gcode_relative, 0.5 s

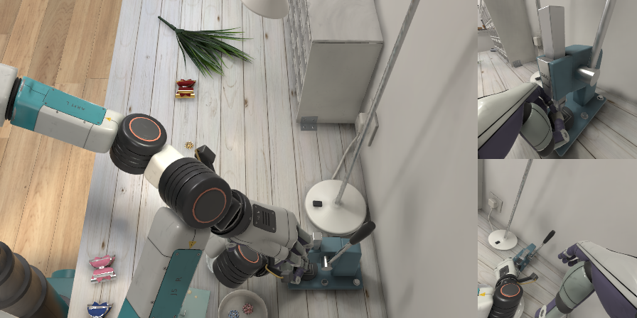R 613 -117 344, 0 0 -100, 100 0 0, 93, tips 15 -10 122, 21 103 119, 4 105 123, -13 105 119, -28 101 98. L 719 -32 26, 50 -22 -84, -40 -92 0, 0, tips 18 -32 104, 18 -62 105, 7 -33 78, -8 -30 70, -17 -31 62. Camera 545 -448 1091, 3 55 -83, 100 -1 3

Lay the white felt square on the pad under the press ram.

T2 G91 G1 X6.3 Y0.3 Z-4.8 A0.0 B0.1 C-0.1 S0.0
T2 M100 (thumb) 0.9 0.3 1.1
T2 M100 (index) -0.3 -2.8 1.3
